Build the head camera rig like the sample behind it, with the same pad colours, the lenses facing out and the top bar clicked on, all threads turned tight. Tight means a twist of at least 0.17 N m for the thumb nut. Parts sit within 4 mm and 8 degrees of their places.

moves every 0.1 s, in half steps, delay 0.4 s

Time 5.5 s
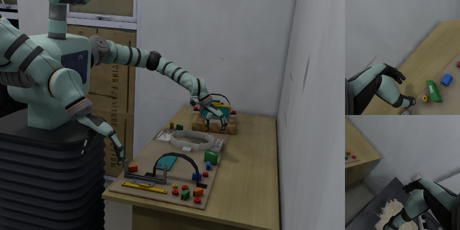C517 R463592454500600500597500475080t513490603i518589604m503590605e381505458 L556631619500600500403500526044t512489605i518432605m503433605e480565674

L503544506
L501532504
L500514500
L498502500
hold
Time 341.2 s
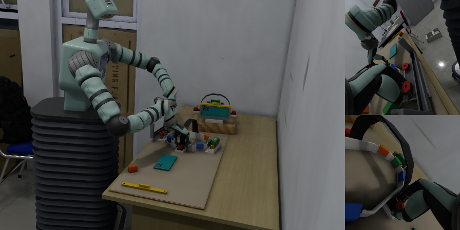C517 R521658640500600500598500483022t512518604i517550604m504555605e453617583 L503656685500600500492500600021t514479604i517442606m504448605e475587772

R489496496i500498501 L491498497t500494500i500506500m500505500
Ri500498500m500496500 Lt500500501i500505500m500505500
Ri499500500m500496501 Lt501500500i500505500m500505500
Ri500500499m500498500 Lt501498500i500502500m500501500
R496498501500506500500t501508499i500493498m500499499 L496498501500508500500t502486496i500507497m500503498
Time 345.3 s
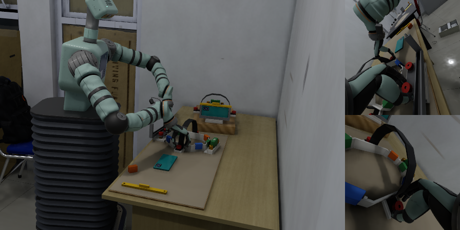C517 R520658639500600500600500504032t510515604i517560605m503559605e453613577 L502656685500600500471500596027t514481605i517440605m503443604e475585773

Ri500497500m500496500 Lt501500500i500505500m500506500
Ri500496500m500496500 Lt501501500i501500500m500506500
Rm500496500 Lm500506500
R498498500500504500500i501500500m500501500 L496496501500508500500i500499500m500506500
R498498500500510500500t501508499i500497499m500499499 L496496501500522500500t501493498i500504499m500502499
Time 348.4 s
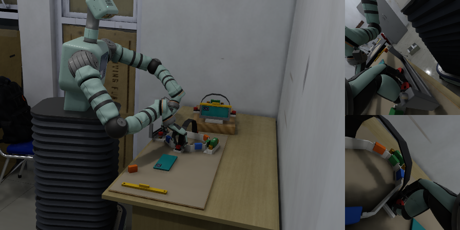C517 R518658639500600500596500471013t518524604i518549604m504551605e451620585 L501656685500600500535500594014t519475604i519447605m503450605e478588766

R498498500t496498499i501502500m500503500 Lt501502500i500497500m500498500
Rt499498500i500506500m500506500 Lt498504500i500495500m500493500
Rt501499500i500507500 Lt496503500i499496500m501494500
Rt502501500i499507500 Lt495501500i499498500
R496496501500504500500t503506501i499498501m500496501 Li499500500m501498500
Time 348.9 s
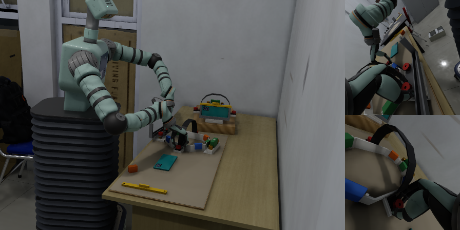C517 R518658638500600500600500504021t511519604i518552605m503553605e452613576 L502656685501600500485500599019t519478604i519445605m502448605e478581771

R496496499500514500500i499497501 Lt497499500
R496498499500516500500m500495500
Rt500499500i500494500m500494500 Li499500500
Ri500494500m500494500
Ri500493500m500499500
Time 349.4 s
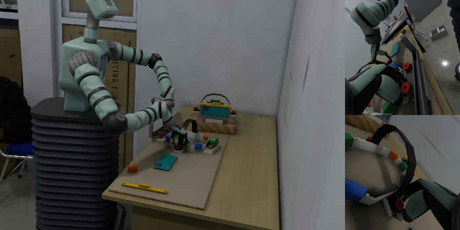C517 R518658638500600500600500504029t511518604i518560605m503559605e452613576 L502656685500600500485500599028t515481604i519440605m503442605e478581771

R498498500500508500500t501508498i500496498m500497498 L498496500
R496498501500524500500t502519495i499489496m500494497
R496496501498534500500t503529490i499483492m501490495
R498496500498536500500
R498496500500536498500t506527490i499482492m501489495e503520536
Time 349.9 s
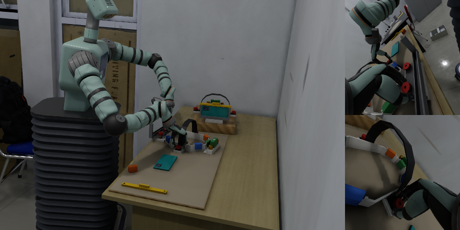C517 R518658638500600501600500496020t512519605i518553606m503552606e451614577 L502656685500600500485500599027t513480604i518441605m504441605e478581771

R498496500500536498500t508528489
R498496498500538500500
R496496499500538500500
R496496499498536500500t512529488m500487494
R498496500498536500500e501520548
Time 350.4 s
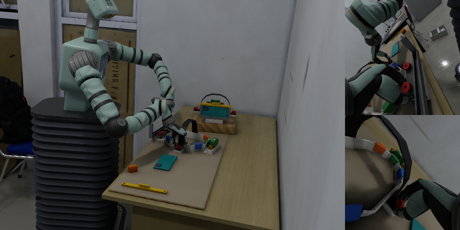C517 R518658638500600500595500468016t508523604i518551605m504552605e451620585 L502656685500600500485500599027t513480604i517441605m504441605e478581771

R498496500500530500500
R498496498i499487494
hold
hold
hold
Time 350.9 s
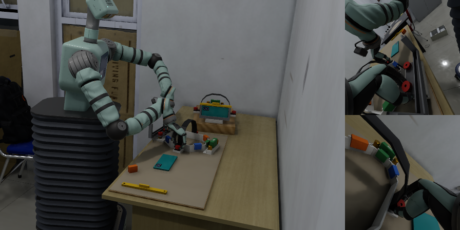C517 R518658638499600500578501438014t509524604i518548604m504553606e450627597 L502656685500600500485500599027t513480604i517441605m504441605e478581771

Rt511528488m500485493
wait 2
Rt512528488 L495498497500514500500t500496500i500504500m500504500
L493498495500530500500
L493496497500544500500i500504500m500504500
L496496499500548500500t500501500i501500500m500504500
L495496497498532500500i500499500m500504500
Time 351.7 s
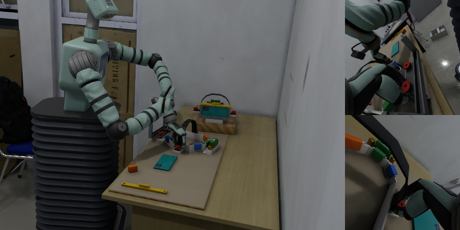C517 R518658638499600500575501433014t509524604i518548604m505554606e450628599 L502656685500600500485500599027t513480604i517441605m504441605e478581771

Rt512529488i498488495m499485493 L498496498m500505500
L498496500500502500500m500505500
Lt500494499i500503499m500501499
Lt500491498i500506499m500502498
hold
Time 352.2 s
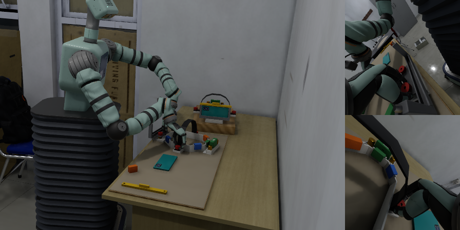C517 R518659638499600500575501434014t510524604i518548604m505553606e450628599 L501656684500600500517500599022t513479604i518444605m504446605e478584768

Rt497522490i500486494m502488496 Lm500503499
Rt495510495m501491497 Lt501489497i500504499
Rt495510495 Lt501487497i500504499
Rt496511494i501488494m500491496 Lt501484496i500506498m500503499
Rt494505498i501492497m501495498 Lt501483495i499507497m500504498
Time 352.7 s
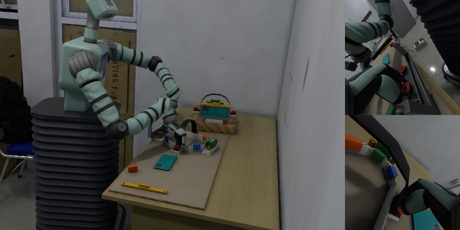C517 R518659638499600500574500433000t522541599i516543602m503547603e450628599 L501656685500600499519501598019t513479604i518446605m503449604e478584768

Rt492491503i502504500m500505499 Lt501481494i499508497
Rt492479505i502514502m500512500
Rt492479505i501515502m500512501
Rt492479504i501511501m500509501
R494498501500500500500t492481503i501505501 Li500509498
Rt491479503m500501500
Rt491478502 L497496496
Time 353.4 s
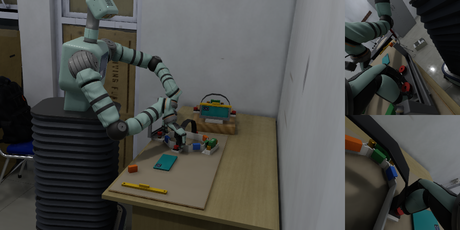C517 R518658638500600500574501433000t521540600i516546604m503549604e450628599 L501656685500600499519501598017t513477604i518447604m503449604e478585768

R494500503t491478502
Rt492477501
Rt492477501
Rt492476501
Rt492476501
